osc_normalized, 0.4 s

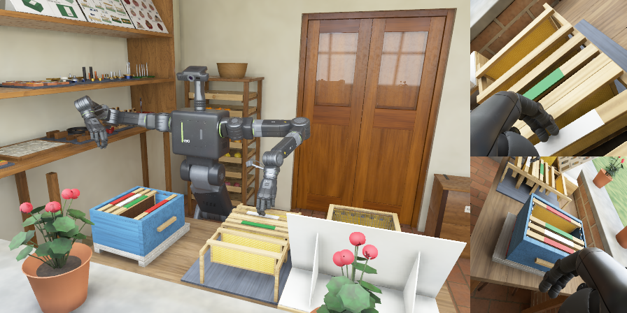R 357 -362 372, 0 0 -100, 34 94 0, 28, tips 15 25 124, 23 67 126, 7 68 125, -10 40 66, -21 39 59. L 339 486 172, -15 -1 -99, -99 -4 15, 27, tips 15 -26 124, 24 -68 126, 6 -68 125, -10 -40 66, -22 -39 60. Base. Camera 1606 874 785, -89 -37 -27, -38 92 1

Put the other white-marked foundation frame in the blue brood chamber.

[-0.003, 0.001, 0.001, 0.000, 0.000, 0.000, 0.43, 0.000, 0.000, 0.000, 0.000, 0.000, 0.000, 0.000, 0.000, 0.000, 0.000, 0.000, 0.000, 0.000, 0.000, 0.000, 0.042, 0.003, -0.015, 0.018, -0.297, 0.001, 0.43, 0.000, 0.000, 0.000, 0.000, -0.007, 0.000, 0.000, 0.000, 0.000, 0.000, 0.000, 0.000, 0.000, 0.000, 0.000, 0.000, 0.000, 0.000]
